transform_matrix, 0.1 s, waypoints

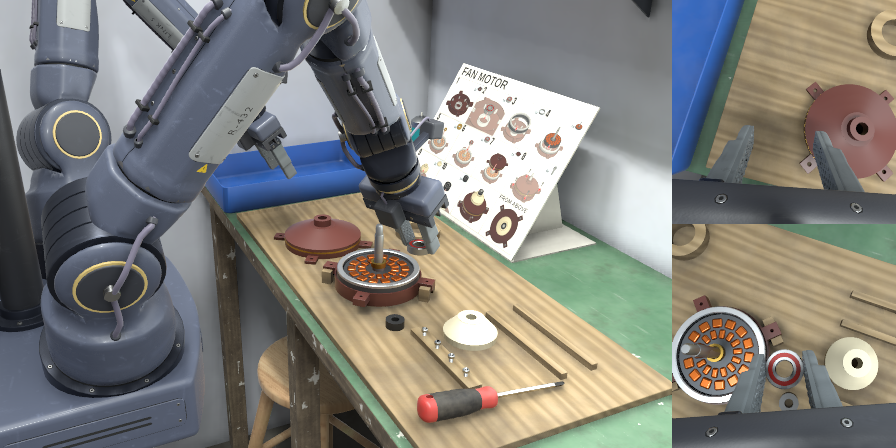R 503 -93 133, 44 19 -88, 41 -91 0, 33. L 435 294 135, 47 7 -88, 15 -99 0, 54. Base. Camera 9 -875 568, 38 83 -41, 91 -42 0
right matrix: 0.800 0.411 0.437 0.503 0.363 -0.912 0.193 -0.093 0.478 0.004 -0.879 0.133; gripper: 0.033
left matrix: 0.872 0.149 0.466 0.435 0.131 -0.989 0.070 0.294 0.472 0.000 -0.882 0.135; gripper: 0.054
base: 0.000 0.000 0.000

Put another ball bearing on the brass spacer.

right matrix: 0.832 0.315 0.456 0.494 0.276 -0.949 0.152 -0.026 0.481 0.000 -0.877 0.158; gripper: 0.000
left matrix: 0.873 0.145 0.467 0.435 0.128 -0.989 0.068 0.294 0.471 0.001 -0.882 0.135
base: 0.000 0.000 0.001
